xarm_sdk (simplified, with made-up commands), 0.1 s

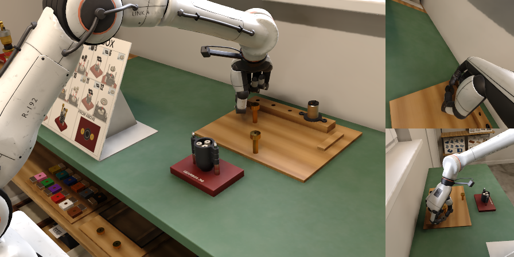R 783 61 32, -5 7 -100, 76 65 1, 13, tips 24 42 154, 25 89 157, 9 64 89, -14 61 80, -31 59 73. Base. Camera -20 -633 566, 58 65 -49, 71 -70 -8
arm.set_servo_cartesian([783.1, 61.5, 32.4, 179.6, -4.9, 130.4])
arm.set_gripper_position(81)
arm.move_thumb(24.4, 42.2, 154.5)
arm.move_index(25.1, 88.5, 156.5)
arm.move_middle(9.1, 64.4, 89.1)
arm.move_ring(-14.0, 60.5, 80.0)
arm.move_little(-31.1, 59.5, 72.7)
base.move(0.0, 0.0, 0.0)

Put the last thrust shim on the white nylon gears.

arm.set_servo_cartesian([774.7, 58.2, 41.0, 179.6, -4.9, 130.4])
arm.set_gripper_position(0)
arm.move_thumb(25.2, 46.5, 152.9)
arm.move_index(25.8, 84.3, 154.9)
arm.move_middle(9.2, 64.5, 89.1)
arm.move_ring(-14.1, 60.2, 80.2)
arm.move_little(-30.3, 58.8, 72.6)
